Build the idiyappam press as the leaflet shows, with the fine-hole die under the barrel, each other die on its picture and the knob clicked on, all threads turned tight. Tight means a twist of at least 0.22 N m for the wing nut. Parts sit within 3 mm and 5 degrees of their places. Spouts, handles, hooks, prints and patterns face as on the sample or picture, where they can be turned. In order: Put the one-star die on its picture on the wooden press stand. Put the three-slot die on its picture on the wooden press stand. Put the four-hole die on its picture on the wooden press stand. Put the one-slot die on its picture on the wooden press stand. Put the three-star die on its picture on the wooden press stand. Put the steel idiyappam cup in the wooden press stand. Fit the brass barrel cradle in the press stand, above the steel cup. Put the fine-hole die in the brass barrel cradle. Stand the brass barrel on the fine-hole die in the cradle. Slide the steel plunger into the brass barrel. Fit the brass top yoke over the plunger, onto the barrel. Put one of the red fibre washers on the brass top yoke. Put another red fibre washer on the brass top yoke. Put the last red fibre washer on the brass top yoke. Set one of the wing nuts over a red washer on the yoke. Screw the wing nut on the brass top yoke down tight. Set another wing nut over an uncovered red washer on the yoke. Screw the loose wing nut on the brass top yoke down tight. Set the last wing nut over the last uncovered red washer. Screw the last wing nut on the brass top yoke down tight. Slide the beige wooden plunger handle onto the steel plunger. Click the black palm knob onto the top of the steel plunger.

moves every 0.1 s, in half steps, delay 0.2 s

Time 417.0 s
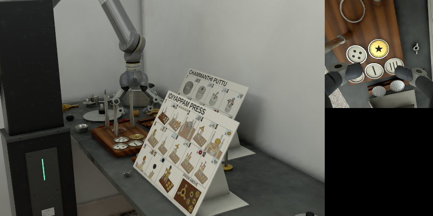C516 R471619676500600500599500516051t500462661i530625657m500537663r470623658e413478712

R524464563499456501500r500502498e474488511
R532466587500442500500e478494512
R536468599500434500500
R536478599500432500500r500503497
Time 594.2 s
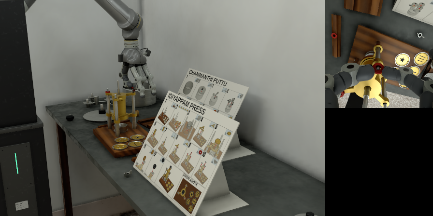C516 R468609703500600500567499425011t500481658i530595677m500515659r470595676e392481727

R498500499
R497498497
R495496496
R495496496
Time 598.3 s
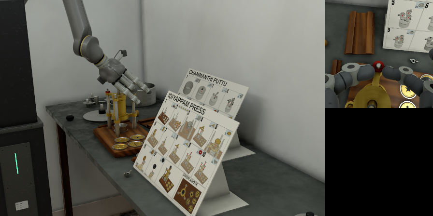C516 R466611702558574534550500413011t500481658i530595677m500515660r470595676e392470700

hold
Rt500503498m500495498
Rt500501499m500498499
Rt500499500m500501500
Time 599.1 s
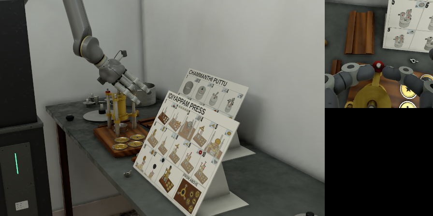C516 R466612702558574534550500413013t500480658i530595677m500516660r470595676e392470700

Ri500522486r500520488
Rt500499500i500516489r500518488
Ri500511491r500512491
Ri500508493r500508494
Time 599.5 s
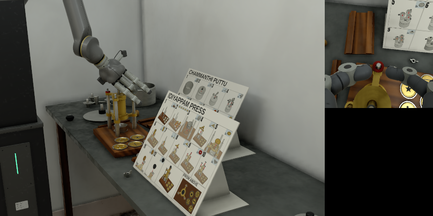C516 R466611702558574534550500413022t500476658i530613666m500521660r470613666e392470700

Ri500506495r500505496
hold
hold
R498480499
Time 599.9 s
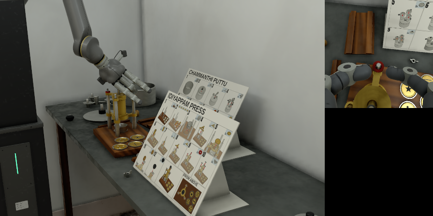C516 R466611702558574534550500413023t500476658i530624657m500522660r470625657e392470700

R497458500
R497444503500498500500
R496444507497492503500
R491458516495482509500
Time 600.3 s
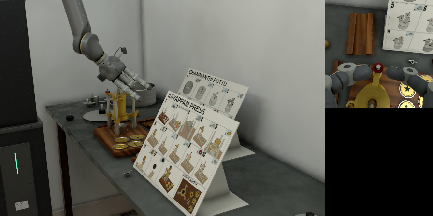C516 R466604702558574534551500414023t500476658i530625657m500522660r470625657e385465698

R485474524491474514500
R483486530487468515500
R482490534484464516500e489496517
R480492536483462517500e493502536
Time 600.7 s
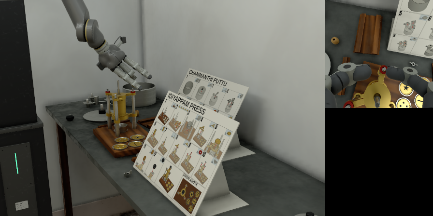C516 R463597706547580538563500422023t500476658i530625657m500522660r470625657e377460694

R478494542480458517500e495506543
R474496546476452516500
R470504548473450517500
R470526548473452514500e514518543
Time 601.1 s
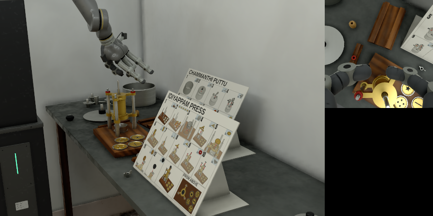C516 R457596716522591536586499449023t500476658i530625657m500522660r470625657e375461702

R473554548473454511500e527528552
R474582543475458508500
R477604540475460505500
R478612536477464502500
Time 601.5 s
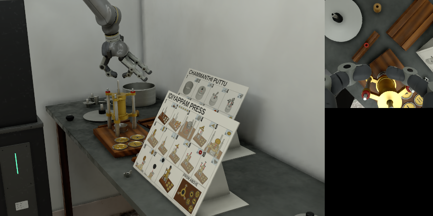C516 R452604725506597523597500477023t500476658i530625657m500522660r470625657e381467714

R479610534482468500500
R481602529483472499500
R484586523486476498500
R487562518491482498500
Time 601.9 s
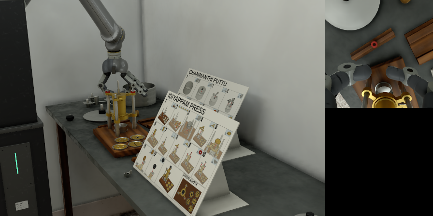C516 R446631733499600506600500507023t500476658i530625657m500522660r470625657e390481729

R491538511494490498500
R496516505497496497500
hold
hold
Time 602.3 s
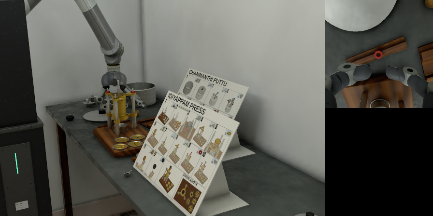C516 R444641736500600500599500516023t500476658i530625657m500522660r470625657e392488735

hold
hold
R500524500
R501546498
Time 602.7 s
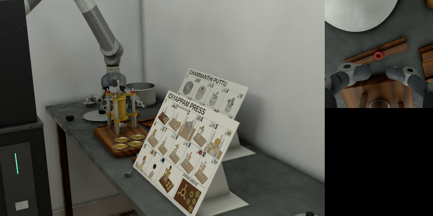C516 R444641736500600500599500516023t500476658i530625657m500522660r470625657e392488735

R503554500
R502548501
R498536499
R498524499
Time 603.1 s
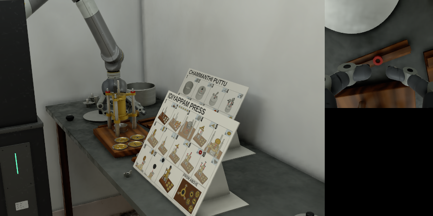C516 R445652736500600500599500516023t500476658i530625657m500522660r470625657e398495737

hold
R500502500
R500500500
hold
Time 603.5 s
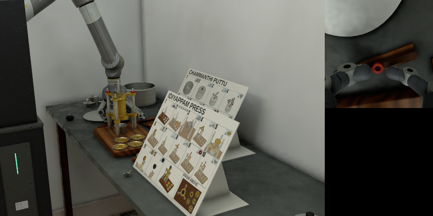C516 R445655736500600500599500516023t500476658i530625657m500522660r470625657e400497736

Rt500505500m500496500
Rm500495500
Rt500505500m500495500
Rt500504500m500495500
Rt500503500m500495500
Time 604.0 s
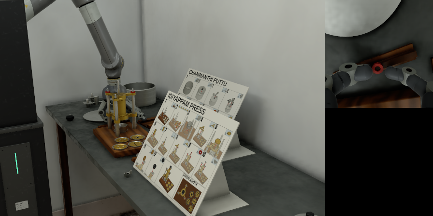C516 R445655735500600500599500516016t500479658i530625657m500518660r470625657e400497736

Rt500500499m500498500
Ri500499501m500497498r500499501
Rt500502497i500494505m500494496r500495504
Ri500493506r500491508
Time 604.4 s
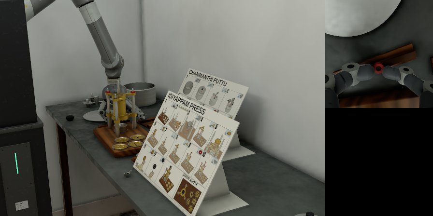C516 R445655735500600500599500516012t500480658i530625657m500516661r470625657e400497736

Rt500504498i500493506
Ri500492506r500492506
Ri500492506r500492506
Ri500492506r500492506
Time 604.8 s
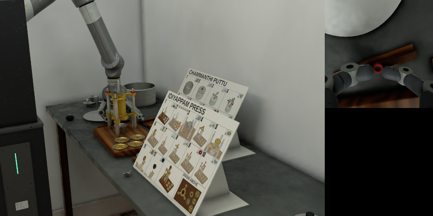C516 R445655735500600500599500516012t500480658i530618663m500515660r470617664e400497736

R500498500i500492505r500492505
R500486500i500493504r500496503
R500468500
R500442497i500495503r500498501
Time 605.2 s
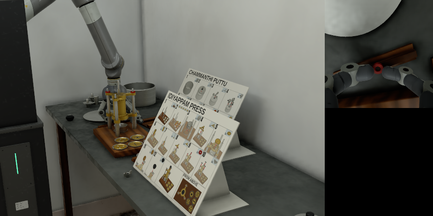C516 R445654735500600500599500516012t500480658i530607670m500515660r470607671e399497736

R500420494i500494503r500500499
R504402480
R505390463499502502500
R507386448i500496502
